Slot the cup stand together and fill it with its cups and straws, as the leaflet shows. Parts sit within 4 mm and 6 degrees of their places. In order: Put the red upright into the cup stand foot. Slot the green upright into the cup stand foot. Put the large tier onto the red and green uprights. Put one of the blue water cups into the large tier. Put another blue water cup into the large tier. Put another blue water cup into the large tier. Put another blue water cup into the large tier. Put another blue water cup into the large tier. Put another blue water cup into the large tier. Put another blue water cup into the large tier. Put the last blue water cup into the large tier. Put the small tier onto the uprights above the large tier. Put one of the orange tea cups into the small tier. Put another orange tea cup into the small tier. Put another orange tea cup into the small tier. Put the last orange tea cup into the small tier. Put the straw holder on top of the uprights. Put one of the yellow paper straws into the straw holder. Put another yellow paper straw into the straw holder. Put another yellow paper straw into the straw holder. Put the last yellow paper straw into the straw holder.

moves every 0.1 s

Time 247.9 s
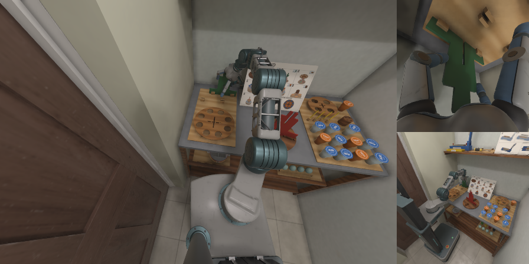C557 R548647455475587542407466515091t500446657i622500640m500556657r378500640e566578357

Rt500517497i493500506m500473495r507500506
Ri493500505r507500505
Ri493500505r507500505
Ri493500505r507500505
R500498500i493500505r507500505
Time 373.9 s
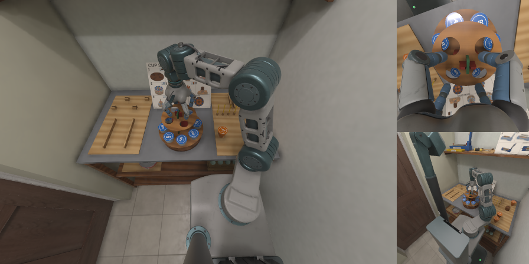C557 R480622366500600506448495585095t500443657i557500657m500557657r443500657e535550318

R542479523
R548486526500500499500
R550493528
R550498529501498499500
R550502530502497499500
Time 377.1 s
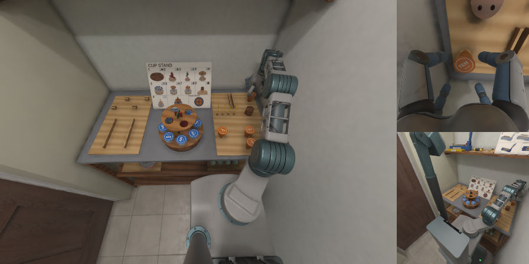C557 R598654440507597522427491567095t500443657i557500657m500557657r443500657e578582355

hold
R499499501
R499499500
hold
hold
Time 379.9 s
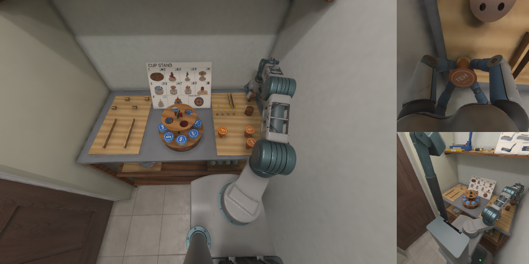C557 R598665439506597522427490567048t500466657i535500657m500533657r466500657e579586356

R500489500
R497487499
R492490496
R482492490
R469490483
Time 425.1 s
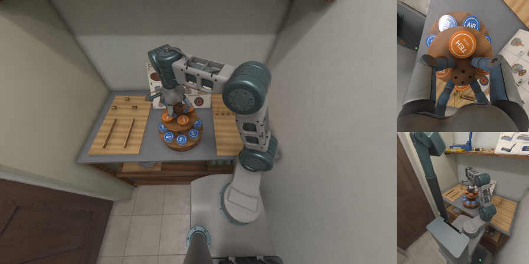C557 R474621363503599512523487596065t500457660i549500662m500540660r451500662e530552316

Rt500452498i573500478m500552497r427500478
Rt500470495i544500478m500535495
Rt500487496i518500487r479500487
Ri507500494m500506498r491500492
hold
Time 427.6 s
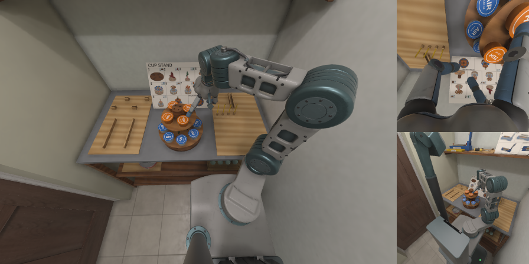C557 R509614376495592540421472554028t500479658i624500638m500526658r376500638e562545300

R514508511504483496500t500504499m500494499
R513509511504482497500t500502499
R512508511504482497500t500501500m500497500
R513509511504482497500m500498500
R512510511505483497500
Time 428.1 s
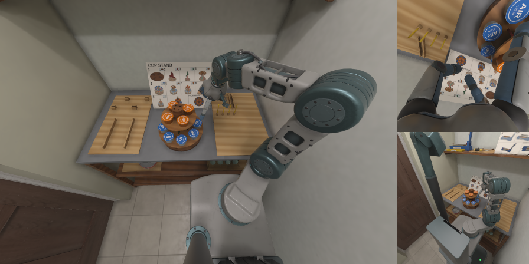C557 R516618382487589543406475524017t500483658i624500638m500518658r376500638e566545298

R512510511505483497500
R512510512504482496500
R512511513504482496500
R512512513505482497500
R513513512505482497500
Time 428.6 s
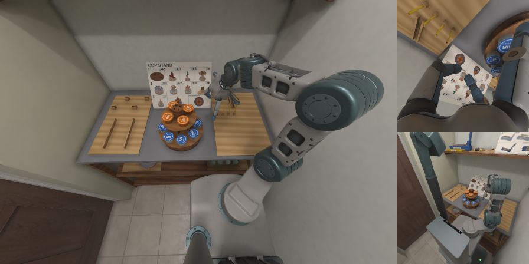C557 R522624388478587545402480490016t500483658i624500638m500518657r376500638e568545299

R513513513504483497500
R512514514504483497500
R512516514504482496500
R513517514505482496500
R513518514505482497500
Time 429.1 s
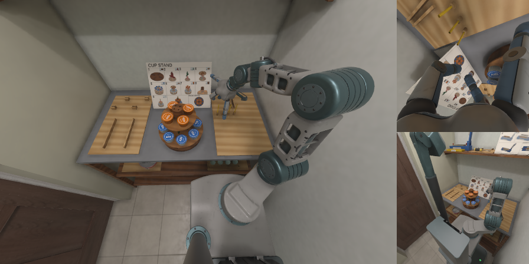C557 R528632396470585543410489458016t500483658i624500638m500518657r376500638e569547306

R513519514504482497500
R513521514504483497500
R511523514504483497500
R509523511504485497500
R506520507503488497500
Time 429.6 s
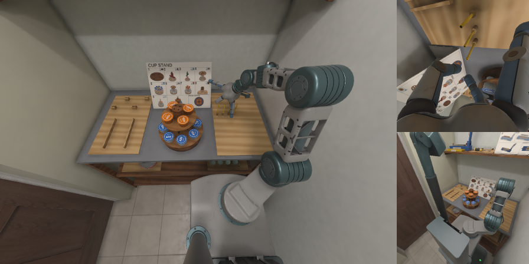C557 R533643402461584538427497432016t500483658i624500638m500518657r376500638e572552318

R503514503502493498500
R501507500501497499500
hold
hold
hold
hold
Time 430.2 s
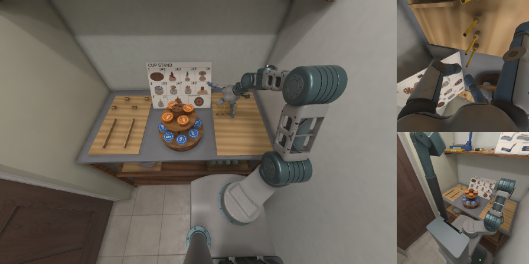C557 R534647403461584537432500427016t500483658i624500638m500518657r376500638e573553321

R500508500e503506501
R500515499e502507505
R500518499
R499515500
R500510500
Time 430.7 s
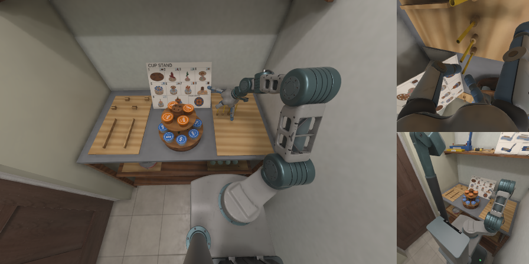C557 R534654403461584537432500427016t500483658i624500638m500518657r376500638e573556323

hold
hold
hold
Rt500506500m500495500
hold
Rt500506500m500495500
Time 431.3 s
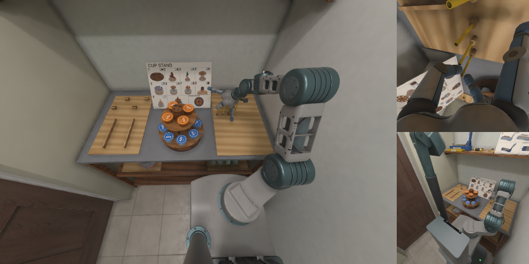C557 R534655403461584537431500427009t500487658i624500638m500515658r376500638e573557323

Rt500506500m500495500
Rt500506500m500495500
Rt500502499m500499499
Rt500503497i499500501m500494496r501500501
Rt500505496i495500504m500491494r504500504
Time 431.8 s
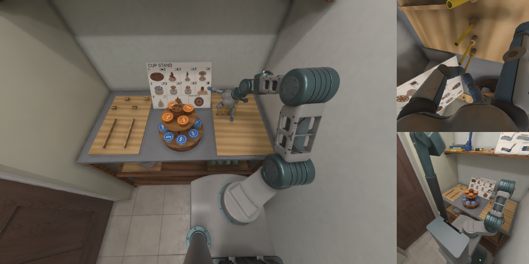C557 R534655403461584537431500427002t500491658i624500638m500513658r376500639e573557323

Ri493500506r507500506
Ri493500506r507500506
Ri493500505m500493497r507500506
Ri493500505r506500505
R500498500i493500505r504500503
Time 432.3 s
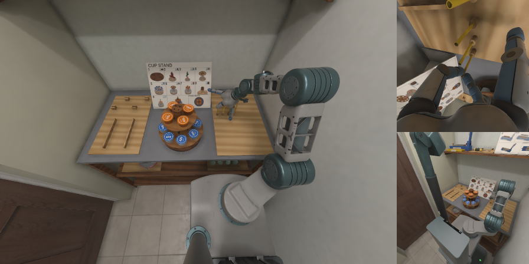C557 R534655403461584537431500427001t500491657i614500646m500512657r386500646e573557323

R500492500i493500505m500492496
R500485500i493500505
R499482500
R498482499i498500501
R492480496i501500499
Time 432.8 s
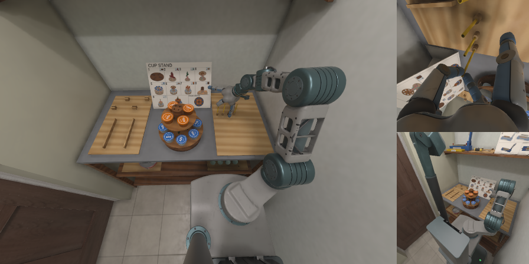C557 R534648403461584537431500427001t500491657i606500652m500512657r388500648e573554320

R485477492
R476469486500501501500i499500500
R470462483500502501500
R467458480500503500500i497500502
R467457480500505500500i497500502
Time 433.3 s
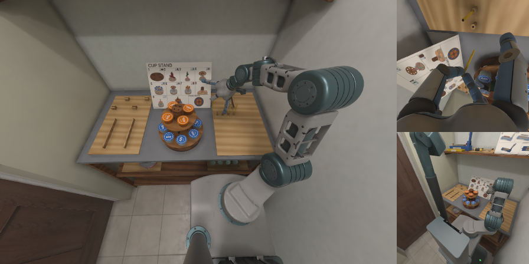C557 R522631396461584538429500429001t500491657i605500652m500512657r388500648e570548309

R466457480500506500500
R466458480499507500500
R465459479499507500500
R464460479500507500500
R463461478500507500500
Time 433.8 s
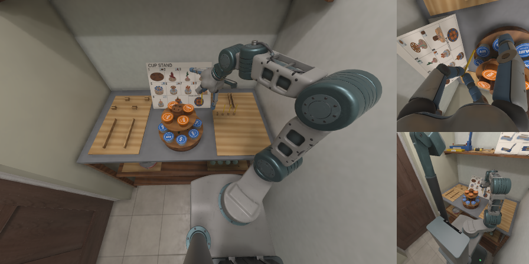C557 R504609385466584543421499439001t500491657i603500654m500512657r388500648e567545298

R461463477500507500500
R459466476500506499500
R458470475500505499500
R456476475500504500500
R458484475
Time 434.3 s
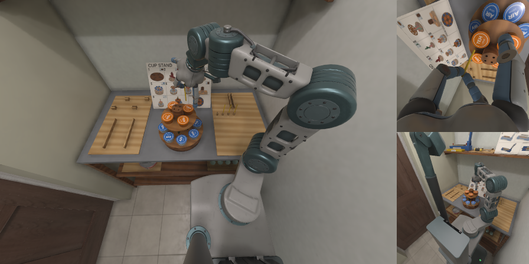C557 R483592372471584546415499447001t500491657i603500654m500512657r388500648e560545301

R467494480500501499500
R478502487
R489504494
hold
hold
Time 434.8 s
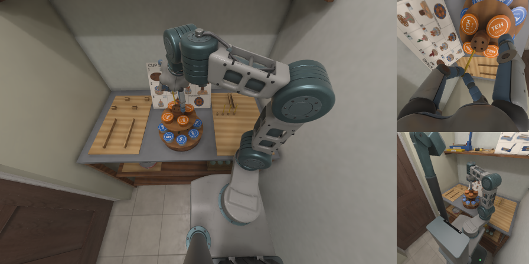C557 R473591366472584546415500448001t500491657i603500654m500512657r388500648e552545304

hold
hold
R500505502
R501508502499500501500
R501508502
R501505500
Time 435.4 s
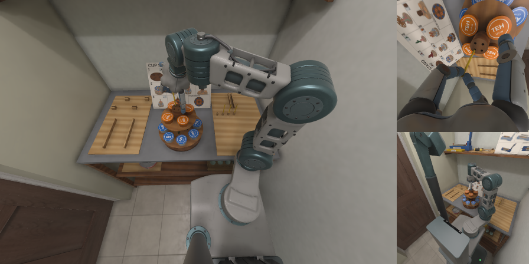C557 R473594366471584545415499448001t500491657i603500654m500512657r388500648e553545303

hold
R500501500
R500502500
R500503500
R500503500
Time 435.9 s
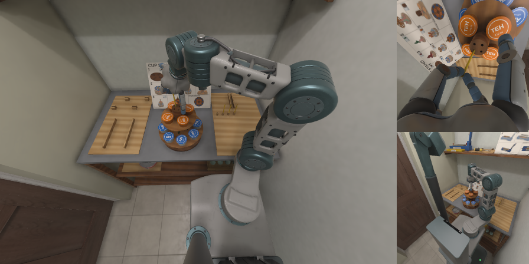C557 R473595366471584545415499448001t500491657i603500654m500512657r388500648e553545303

R500502500
hold
hold
hold
R500505500
R500511500
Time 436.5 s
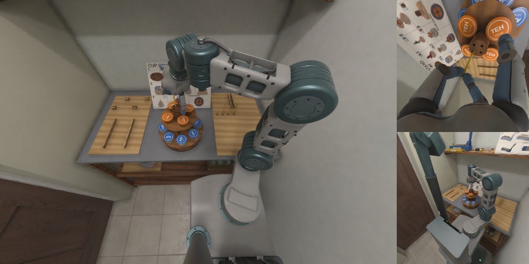C557 R473597366471584545415499448001t500491657i603500654m500512657r388500648e554545303

R501513500
R500512500
R500507500
R500503500
hold
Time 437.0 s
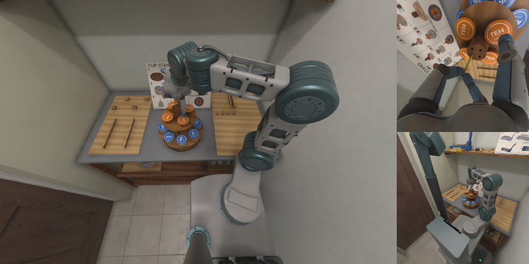C557 R473601366471584545415499448001t500491657i603500654m500512657r388500648e554545303

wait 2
Rt500502499m500496498
Rt500499500m500499500
Rt500498500m500502500
Rt500496500m500504500
hold
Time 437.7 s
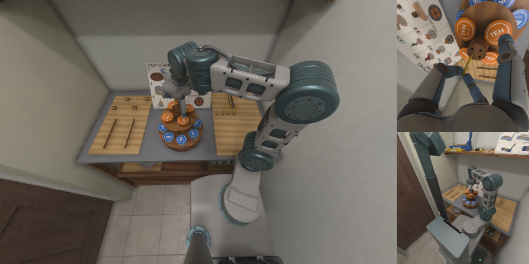C557 R473601366471584545415499448007t500488657i603500654m500514657r388500648e554545303

Rt500496500i503500498r499500499
Ri512500492r494500495
Ri514500491
R500499500i514500490r491500493
R500498500i511500491
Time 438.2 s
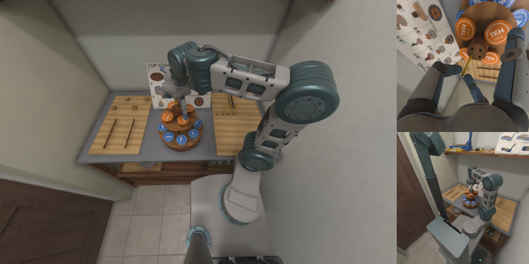C557 R473601366471584545415499448012t500485657i617500644m500516657r380500642e554545303

R500496500i508500493r495500495
R500492500
R500485500r498500498
R500478500
R503480502i501500499
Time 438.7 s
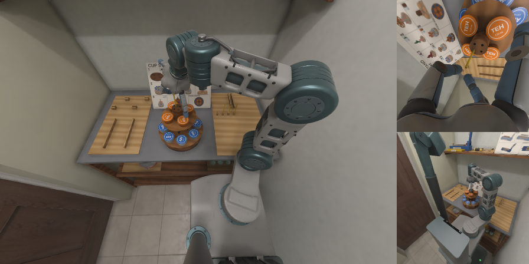C557 R473593366471584545415498448012t500485657i623500639m500516657r377500639e554545303

R509491505
R520502511
R532509518500499499500
R542513522500498500500
R545516523500496500500
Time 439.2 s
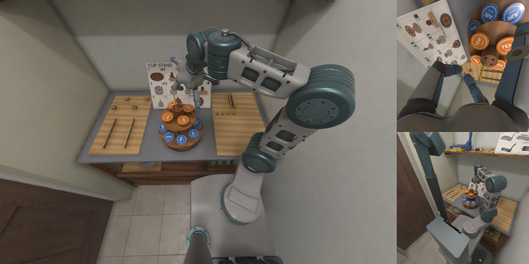C557 R488596374471584545416499446012t500485657i624500638m500516657r376500639e561545300

R546520523501494500500
R545523524501493500500
R544525523500493500500
R543528522500493500500
R541530521500493501500
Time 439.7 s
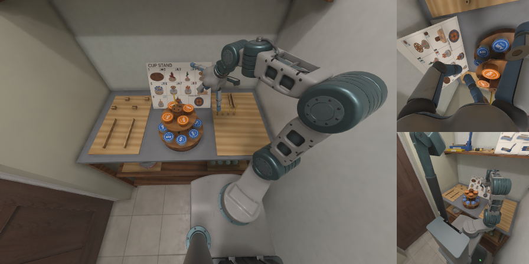C557 R510610386466584542423500436012t500485657i624500638m500516657r376500639e568545297

R540532520500493501500e510505513
R539534520500493500500
R538536519500494500500
R536537519501495500500
R535539518501496500500
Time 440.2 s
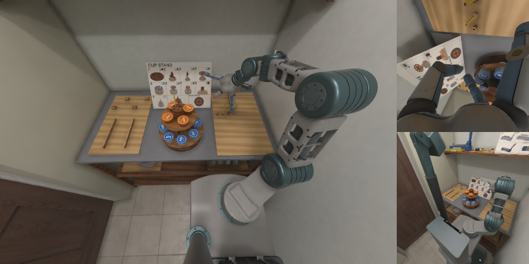C557 R530628396461584538431500428012t500485657i624500638m500516657r376500639e573548306

R534539516
R532540515500499500500
R527536513
R520528509
R512517505
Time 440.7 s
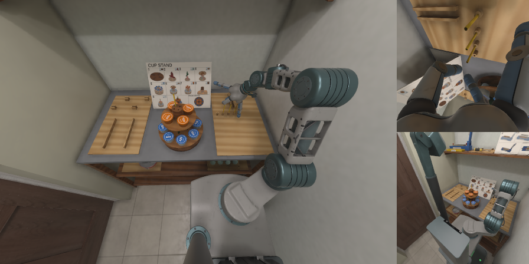C557 R543646403460584537432500427012t500485657i624500638m500516657r376500639e577554318

R505508502
hold
R500500500
hold
hold
R500508500t500498500m500502500
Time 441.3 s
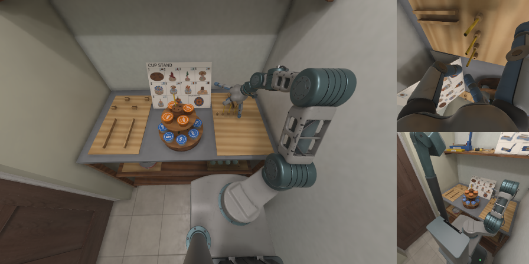C557 R544647404460584537432500427012t500485657i624500638m500516657r376500639e578555320

R500516500
R500519500
R500516500
R500509499
hold
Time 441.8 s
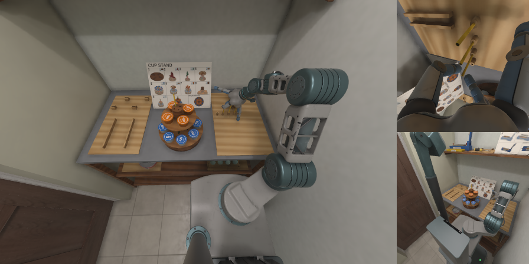C557 R544654403460584537432500427016t500483657i624500638m500518657r376500639e578557323

hold
R500500500
hold
Rt500505500m500495500
hold
Rt500505500m500495500
Rt500505500m500495500
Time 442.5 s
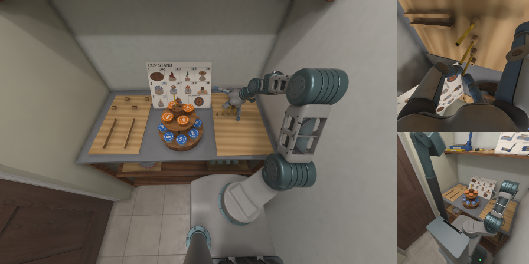C557 R544654403460584537432500427007t500487658i624500638m500513657r376500639e578557323

Rt500505500m500495500
Rt500505500m500495500
Rt500502498i499500501m500495497
Rt500504496i495500504m500491494r503500503
Ri493500506r507500506
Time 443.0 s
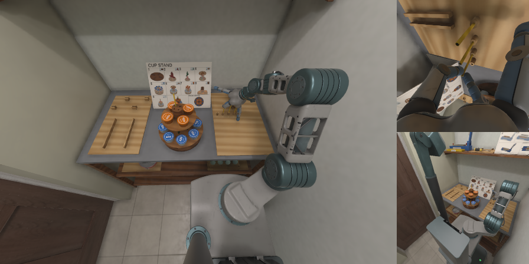C557 R544654403460584537432500427002t500490657i623500639m500511658r377500639e578557323

Rt500507497i493500505m500491496r507500506
Ri493500505r507500506
Ri493500505r507500505
R500496500
R500488500i495500503r504500503
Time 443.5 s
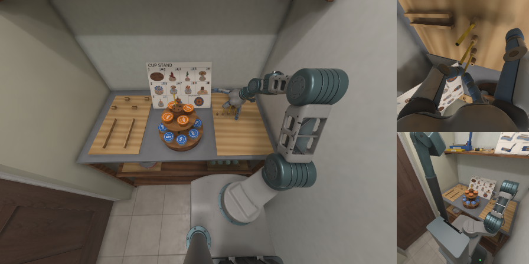C557 R544654403460584537432500427001t500491657i613500647m500511658r387500648e578557323

R500483500i495500503m500490495r506500504
R499481500
R495482498500501500500i497500502r502500501
R488481496i497500502r502500501
R479476492500502500500
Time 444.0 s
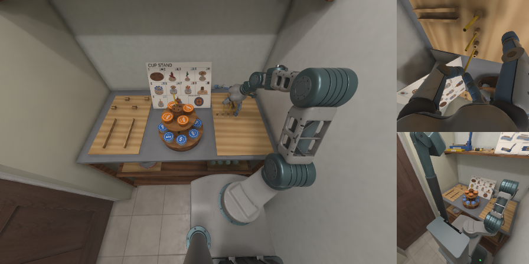C557 R542644403460584538431500428001t500491657i607500650m500511658r392500651e577553318

R470469488500503500500i497500502r503500502
R464463484500504500500
R462461481499505500500i497500502
R463460480499505500500
R463461479500505500500
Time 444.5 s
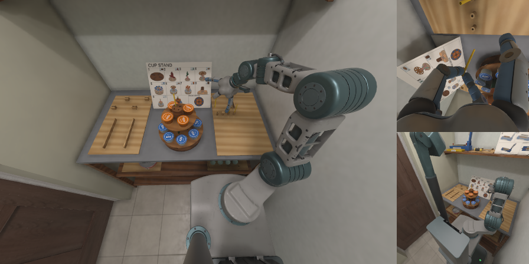C557 R525626394464584540426500433001t500491657i603500653m500511658r395500653e571547304

R463461478500505500500
R463462477500506500500
R464463476500506500500
R463464475500505500500
R462466474500505500500
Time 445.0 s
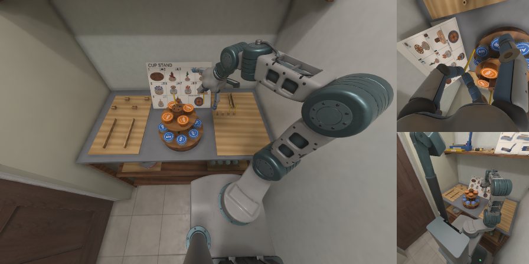C557 R506606382468584544419500441001t500491657i603500653m500511658r395500653e569545295

R461468473500505500500
R460470472500504499500
R458473472500504499500
R456479472
R453486474500502500500
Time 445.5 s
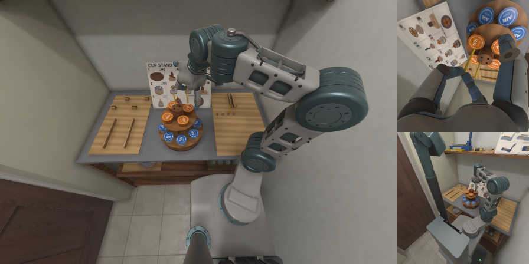C557 R485591367471584547415500447001t500491657i603500653m500511658r395500653e563545300

R458494480
R468503487
R482505494
R493503498
hold
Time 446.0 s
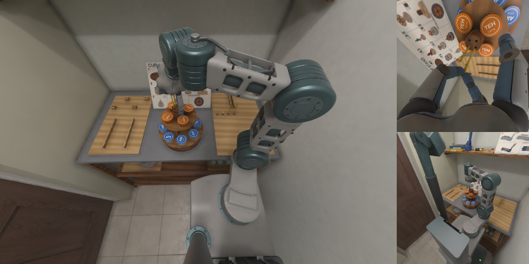C557 R472591361472584547414500448001t500491657i603500653m500511658r395500653e552545304

hold
hold
hold
R501504501499500500500t500505498i499500501r499500499
R501507501498500500500
R501507501
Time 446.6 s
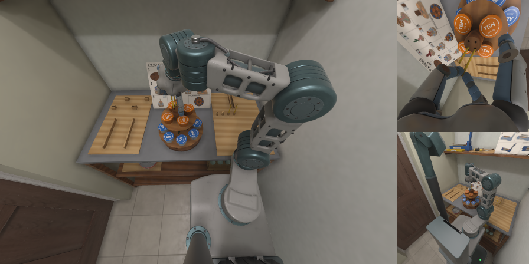C557 R472593361472584546414499448001t500490658i602500654m500510658r395500652e552545304

R500505500r502500501
R500503500500500501500
hold
R501501500
R500502500
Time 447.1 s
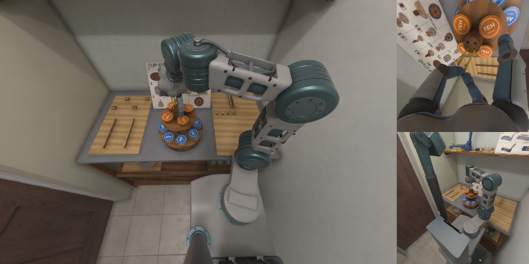C557 R472594361471584545414499448001t500490658i602500654m500510658r396500653e553545303

R500503500
R500503500
hold
hold
hold
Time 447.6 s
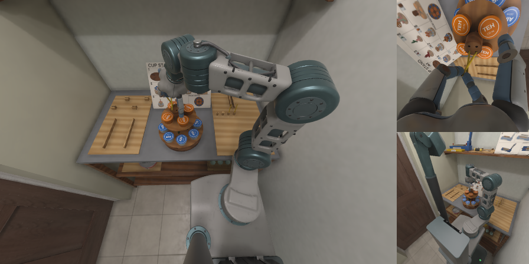C557 R472595361471584545414499448001t500490658i602500654m500510658r396500653e553545303

R500497500
R500494500
R500491500
R500491499
R500493499
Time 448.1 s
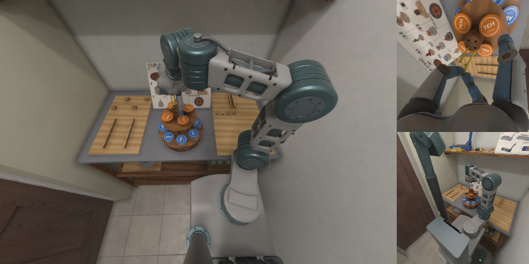C557 R472591361471584545415499448001t500490658i602500654m500510658r396500653e553545304

hold
hold
hold
hold
hold
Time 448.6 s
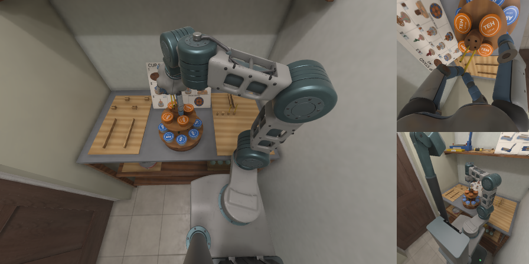C557 R472591361471584545414499448001t500490658i602500654m500510658r396500653e552545304

R500504500502500498500
R500506500503500496500
R499506500
R499505500
hold
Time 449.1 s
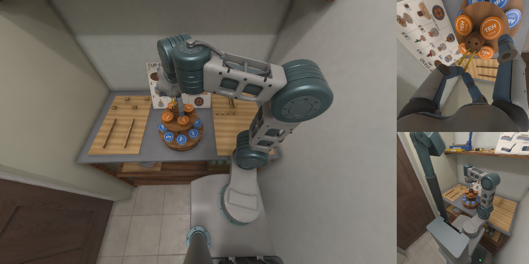C557 R472594361474584548414503448001t500490658i602500654m500510658r396500653e551545304

hold
hold
hold
R500500499
R500500499500500499500
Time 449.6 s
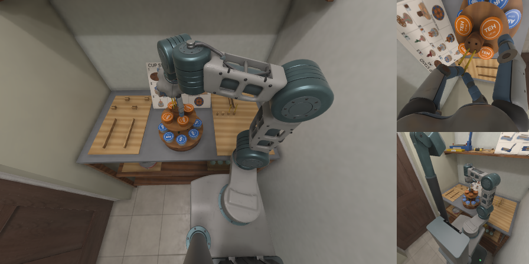C557 R472594361474584548414503448001t500490658i602500654m500510658r396500653e551545304

hold
R500501500
R501502500
R501502500
R500502500
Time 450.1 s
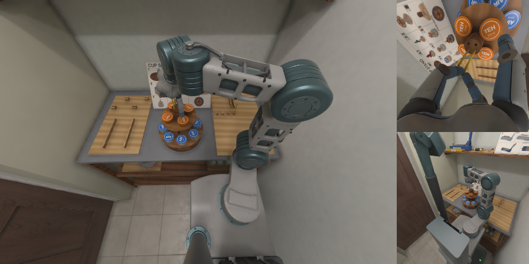C557 R472594361475584548415504448001t500490658i602500654m500510658r396500653e550545304

R500502500
hold
hold
hold
R500506500
R500511500
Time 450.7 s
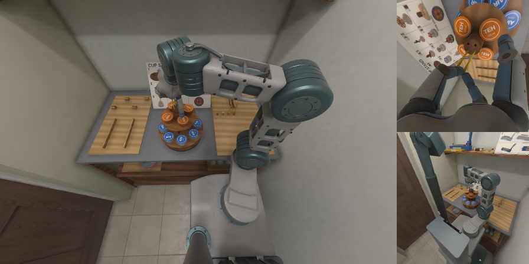C557 R472596361475584548415504448001t500490658i602500654m500510658r396500653e551545304

R500513500
R500512500
R500507500
hold
hold
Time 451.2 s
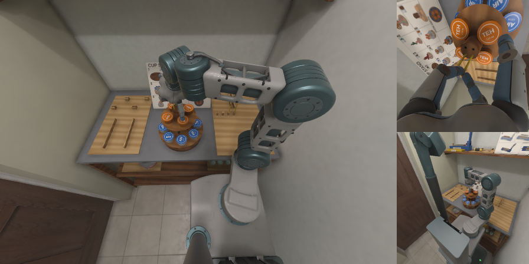C557 R472600361475584548414504448001t500490658i602500654m500510658r397500653e552545304

R500500500t500505497m500493496r501500500
Rt500502499m500498499
Rt500499500m500501500r499500500
Rt500496500m500503500r499500500
Rt500495500m500505500
